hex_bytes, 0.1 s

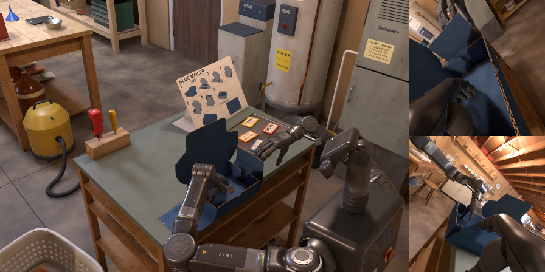R 277 915 1192, -46 86 -23, -74 -51 -44, 96, tips 15 -12 123, 21 105 125, 4 108 125, -12 107 121, -28 104 103. L 65 998 1068, -9 99 7, -56 1 -83, 85, tips 13 4 124, 20 -96 125, 4 -96 125, -13 -96 122, -28 -97 106. Base. Camera 1874, 1 55 83, 100 -2 0

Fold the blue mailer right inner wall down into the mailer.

7ED8BD85F8498467D40008008008008008008008008008008008008008008008007FB7FD80480080080024C800800800800800800800800800800800800800800800800800800
